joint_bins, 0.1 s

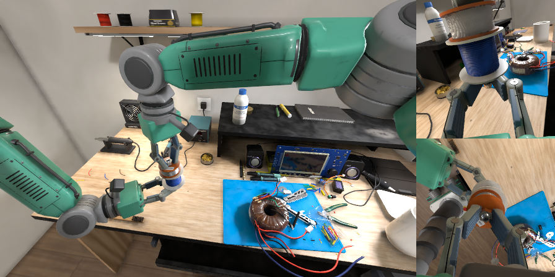R joints 113 -10 81 78 -65 -83 37, 410 140 251, -1 0 -100, 74 -67 0, 16. L joints 114 35 13 132 -79 67 -23, 407 144 160, 50 -87 0, -87 -49 1, 10. Torso joints 261. Base. Camera 131 13 531, 81 8 -59, 10 -99 0

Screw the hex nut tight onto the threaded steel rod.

129 127 127 127 130 129 136 0 128 128 128 128 128 128 128 0 128 128 128 128
